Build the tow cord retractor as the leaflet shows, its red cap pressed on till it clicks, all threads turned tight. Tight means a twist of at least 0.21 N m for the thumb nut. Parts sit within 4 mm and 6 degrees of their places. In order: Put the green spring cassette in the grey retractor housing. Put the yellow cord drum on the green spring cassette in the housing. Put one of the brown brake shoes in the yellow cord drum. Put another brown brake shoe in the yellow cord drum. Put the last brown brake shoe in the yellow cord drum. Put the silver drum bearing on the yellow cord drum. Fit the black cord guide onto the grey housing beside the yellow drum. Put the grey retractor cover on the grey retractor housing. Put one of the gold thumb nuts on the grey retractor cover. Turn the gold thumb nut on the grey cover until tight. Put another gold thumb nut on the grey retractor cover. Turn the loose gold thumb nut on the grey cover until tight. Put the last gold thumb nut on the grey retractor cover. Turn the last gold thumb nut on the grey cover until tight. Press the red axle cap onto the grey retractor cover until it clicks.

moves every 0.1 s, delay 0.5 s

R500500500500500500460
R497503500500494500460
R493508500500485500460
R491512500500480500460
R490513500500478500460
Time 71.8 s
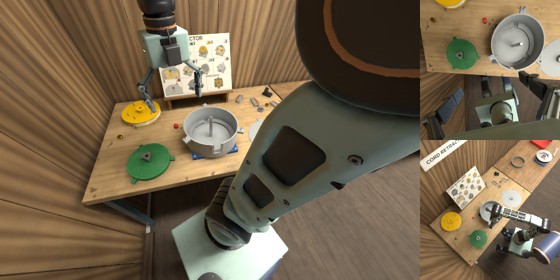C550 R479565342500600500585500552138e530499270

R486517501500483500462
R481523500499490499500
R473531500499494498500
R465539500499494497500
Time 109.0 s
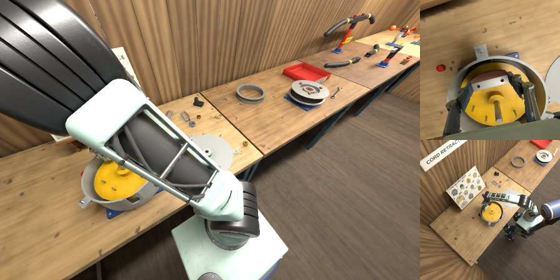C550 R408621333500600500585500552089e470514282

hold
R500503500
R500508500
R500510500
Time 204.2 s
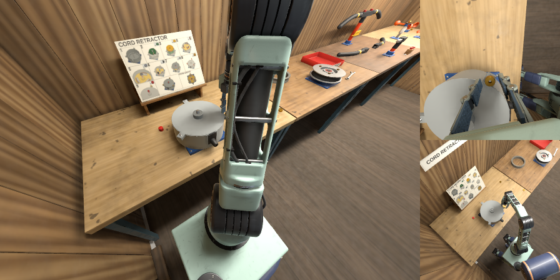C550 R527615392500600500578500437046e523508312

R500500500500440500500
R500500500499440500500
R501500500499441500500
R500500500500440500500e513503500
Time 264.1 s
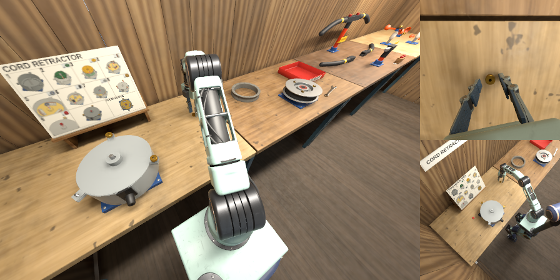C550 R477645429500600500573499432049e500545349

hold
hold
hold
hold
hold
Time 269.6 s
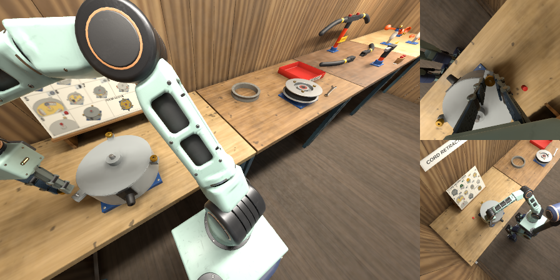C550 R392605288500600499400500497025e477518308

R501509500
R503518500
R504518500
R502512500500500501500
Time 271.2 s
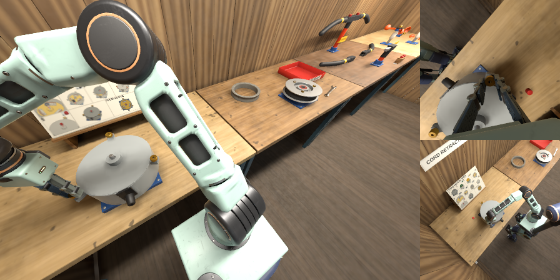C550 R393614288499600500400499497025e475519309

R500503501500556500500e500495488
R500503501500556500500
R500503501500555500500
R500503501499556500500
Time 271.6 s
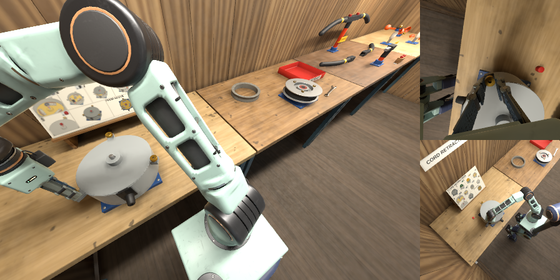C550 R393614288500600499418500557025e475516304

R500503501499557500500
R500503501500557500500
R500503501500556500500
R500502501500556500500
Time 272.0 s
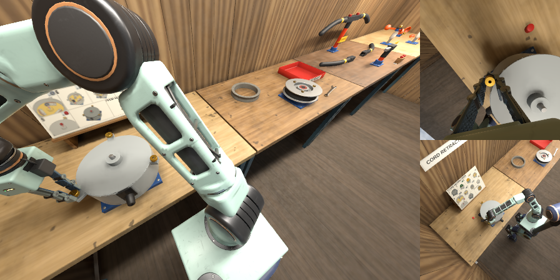C550 R393614288500600500486500599025e475514298

R500502501500555500500
R500502501500557500500
R501502501500556500500
R501502500500556501500
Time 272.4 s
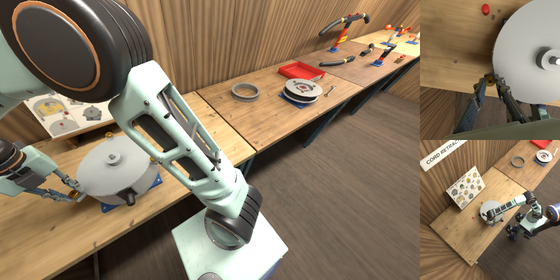C550 R393614288500600499564501577025e475513292

R501502500500556500500
R501502500500555500500
R501502500500552500500
R501502500500533500500
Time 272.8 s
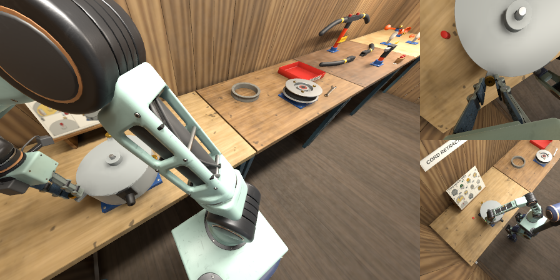C550 R393614288500600499600500505025e475512287

R501502500500512500500
hold
hold
R501502500500476500521
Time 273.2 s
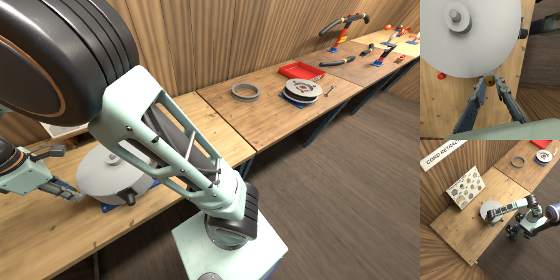C550 R393614288500600500572500431025e475511282

R501502500500452500500e501501513
R500502500500444500500
R499500500500443500500
R500500500500442500500
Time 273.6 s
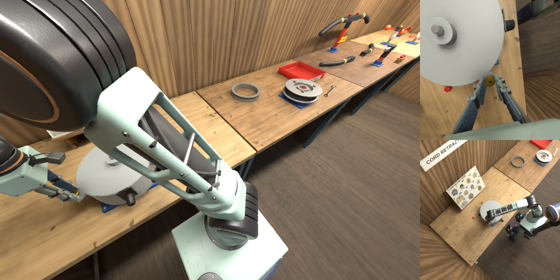C550 R393614288500600500557500418025e474511281

R500500501500442500500
R500500500500442500500
R500500500500442500500
R500500500501443500500
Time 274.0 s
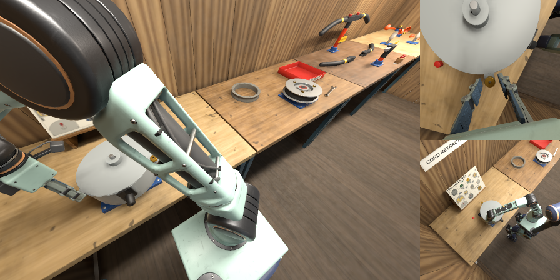C550 R393615288500600500596500471046e475511285

R500500500501442500500
R500500499500443500500
R500500500500443499500e500505517
R500500501500443499500
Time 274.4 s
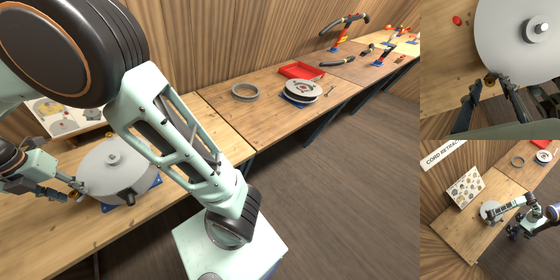C550 R393615288499600499584501554046e475512289

R499500501500442500500
R500501500500443500500
R500500499501443500500
R500500500501442500500
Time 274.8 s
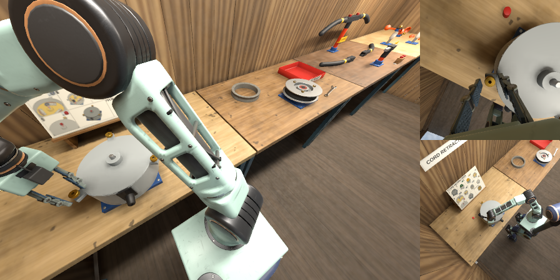C550 R393615288499600499513501599046e476513294

R500500500500442500500
R500501500500442499500e498511520
R499500500500443500500
R500500500500443500500
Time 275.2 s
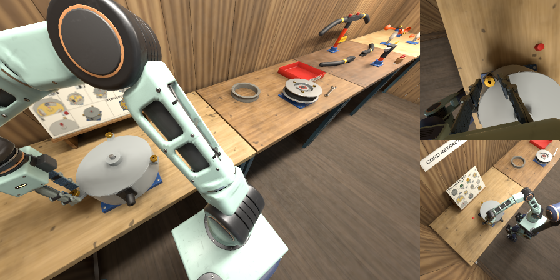C550 R393615288500600499433500574046e475515301

R500500500500446500472
R500501500501467500500
R500501500500488500500
R500500500500498500500
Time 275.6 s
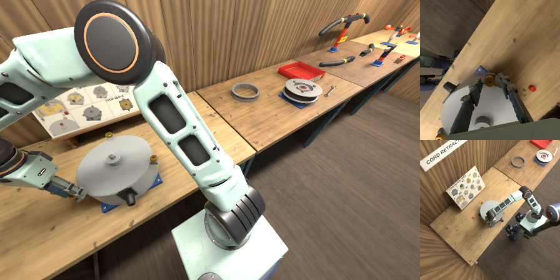C550 R393615288500600500400500496046e475519308

hold
hold
R500500500500505500500
R500500500500525500504
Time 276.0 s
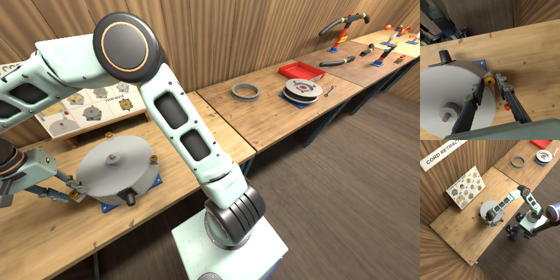C550 R393615288499600500421499439029e475523314

R500500500500547500500e501492487
R500500500500558500500
R500500500500559500500
R500499500500561500500
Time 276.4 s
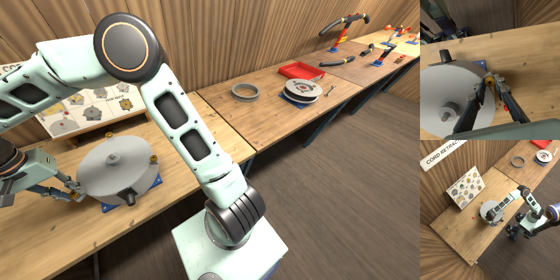C550 R393615288499600499421499439025e475523315

R499499500500561500500
R499499500500559501500
R499499500500559501500
R499499500500560500500
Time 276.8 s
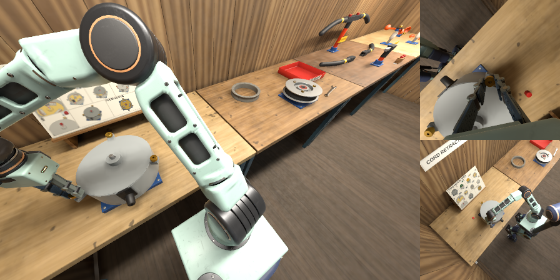C550 R393615288500600499400500503025e475520310

R499499500500560500500
R499499500500559501500
R499499500500559501500
R499499500500559501500
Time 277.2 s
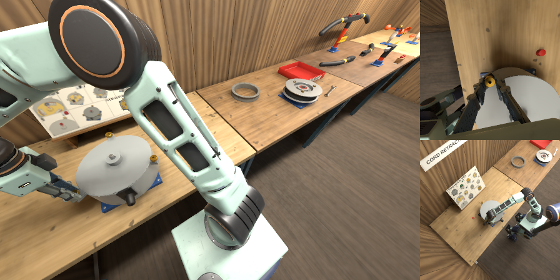C550 R393615288500600499441500581025e475516302

R499499500500560501500e500497491
R499499500500560501500
R499499500499560501500
R499499500500560501500
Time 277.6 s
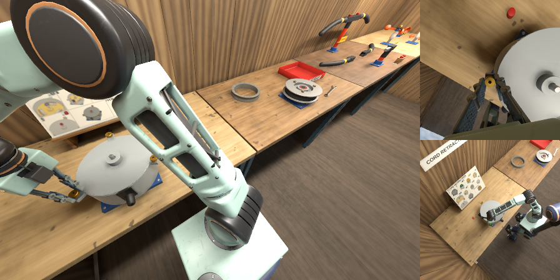C550 R393615288500600499527501596025e475513295

R500499500500560500500
R500499500500561500500
R500499500500560501500
R500499500500560500500
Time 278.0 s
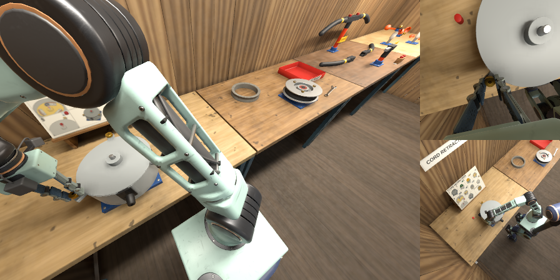C550 R393615288500600500592500539025e475512290

R500499499500556500500
R500499499500535500500
R500499499500513500500
hold
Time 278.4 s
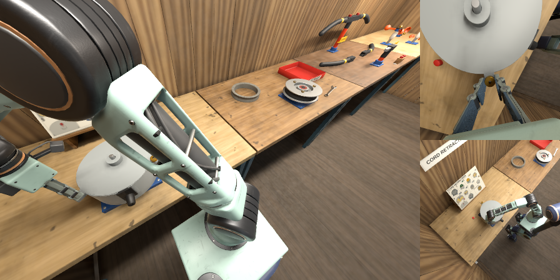C550 R393615288500600499588500452025e475511285

hold
R500499500500474500521
R500499500500449500500
R500498500500440500500
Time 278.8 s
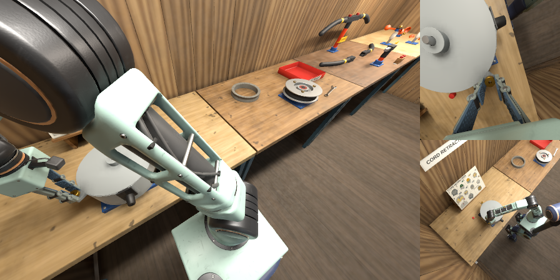C550 R393615288500600500541500409025e474511280

R500500500500441500500
R500501500500440500500
R501501501500440500500
R501500500500440500500
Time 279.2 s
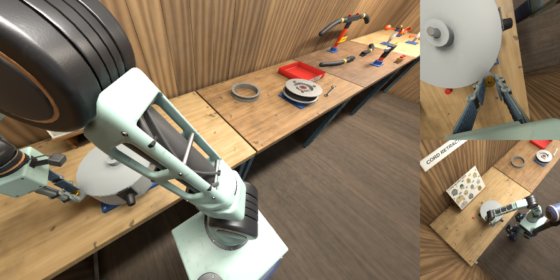C550 R393615288500600500563500422031e474511281

R500500500501440500500e501503515
R500500500501441500500
R500500501500441500500
R500500500500440500500
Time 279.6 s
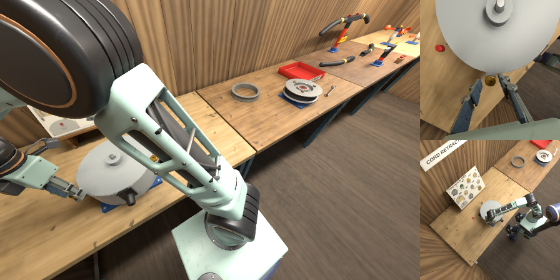C550 R393615288500600499600500500046e475511285

R500500500500439500500
R500500500501441499500
R499500500501440500500
R500500500500440500500
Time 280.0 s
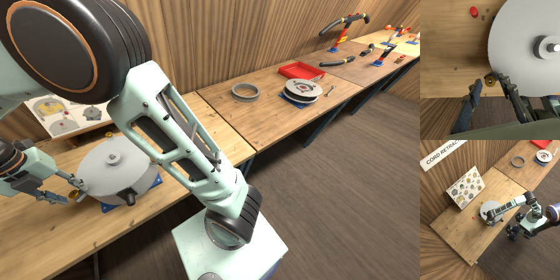C550 R393615288499600500563501578046e475512291

R500500501500440499500e500508519
R500500501500441499500
R500501500500441500500
R500500499500440500500
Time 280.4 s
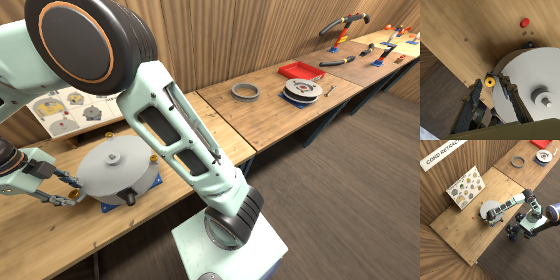C550 R393615288500600500478500597046e475514297

R500500500501440500500
R500501501501440500500e498512520
R500500500500444500472
R500500500500466500500
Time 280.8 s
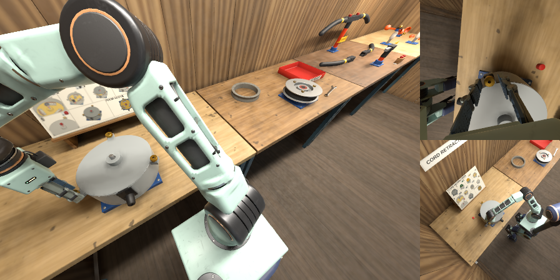C550 R393615288500600499410500543046e475517304

R500500500500487500500
R500500500
hold
hold
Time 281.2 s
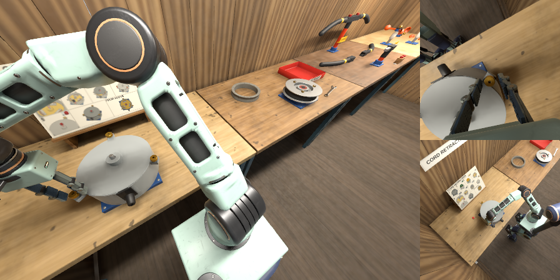C550 R393615288499600500410499457046e475521312

R500500500500504500500
R500500499500525500500
R500500499500548500504
R500500499500559500500
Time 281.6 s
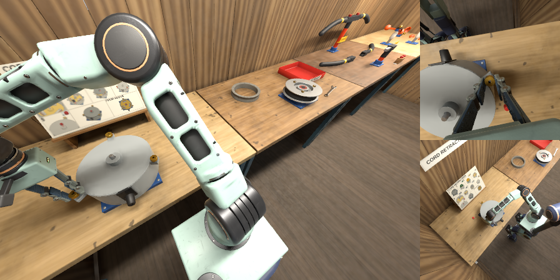C550 R393615288499600499421499439026e475523315

R499500499499560500500
R499500499499560501500
R499500499500560501500
R499500499500560500500
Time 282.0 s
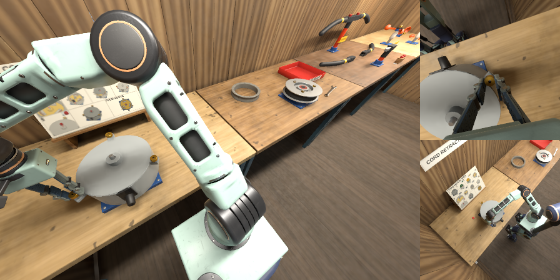C550 R393615288500600500408499460025e475522313

R498500499500560500500e500495486
R498500499500560501500
R498500499500560501500
R498500499500560501500
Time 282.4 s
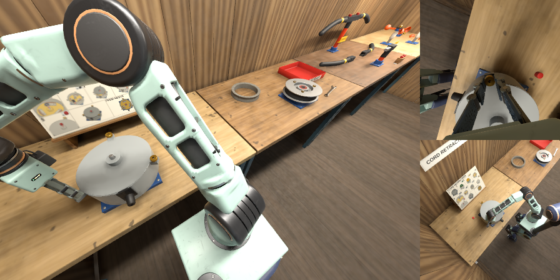C550 R393615288500600499412500547025e475517305

R498500500500561501500
R498500500500559501500
R498499500500560501500
R498499500500560501500
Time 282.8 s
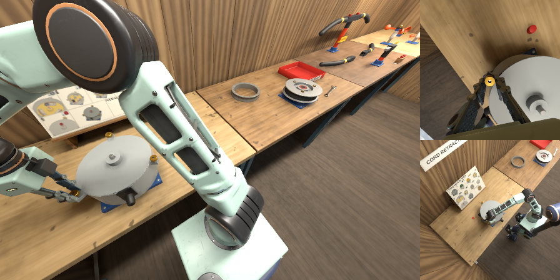C550 R393615288500600499482501598025e475514298

R498499501500560501500
R498499501500561501500
R499499501500560501500
R499499501500560501500
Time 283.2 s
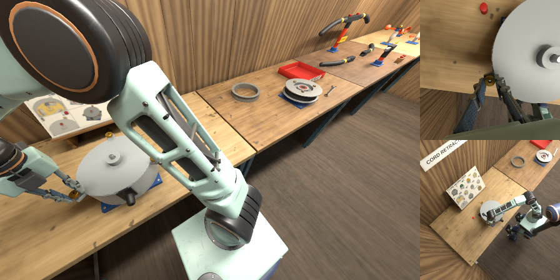C550 R393615288500600499566500575025e475513292

R499499501500560500500
R500499501500560500500
R500499500500556500500
R500499500500536500500
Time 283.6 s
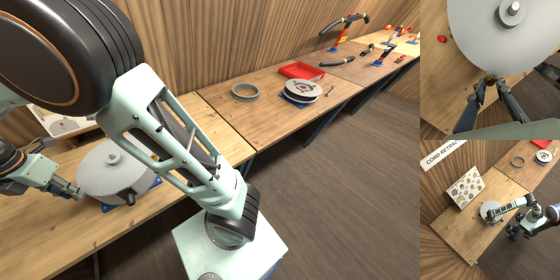C550 R393615288500600499600500495025e475512286

hold
hold
R501499500500500500500
R501499500500496500521
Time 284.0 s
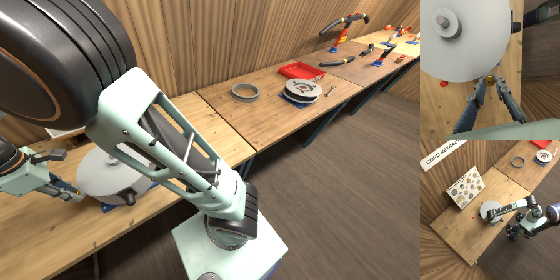C550 R393615288500600499559499419025e474511281

R500499500500475500500
R500499500501453500500e501500512
R500500500501442500500
R501501500500440500500
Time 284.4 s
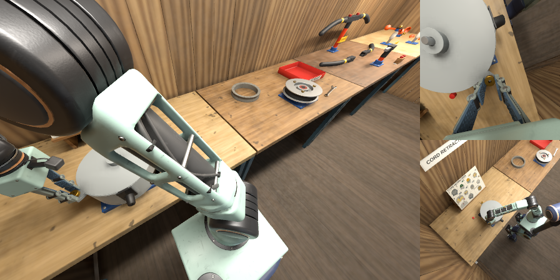C550 R392615288500600499541500409025e474511280

R501501500500440500500
R500500500500440500500
R499500500500440500500
R499500500501440500500
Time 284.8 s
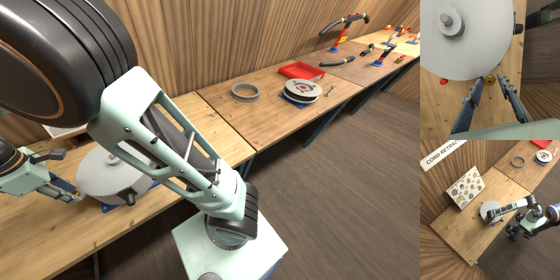C550 R392615288499600500578500437046e474511282

R500500501501441500500
R501500500500440499500
R500500500500441499500
R499500500500440500500e500505516
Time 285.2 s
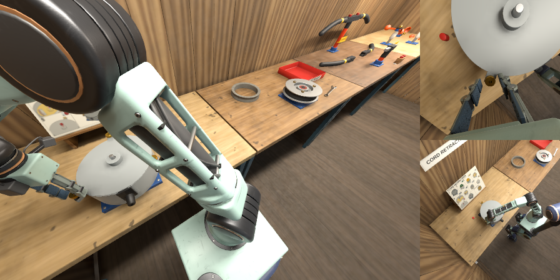C550 R392615288499600499598501522046e475512287

R500500500500440500500
R501500501501441500500
R500500500501440500500
R500500500500440500500
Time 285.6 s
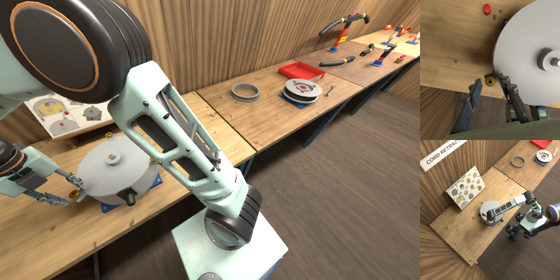C550 R393615288500600499544501590046e475513292

R499501501500440499500e499509520
R500501501500441499500
R500500500500440500500
R500500500500440500500
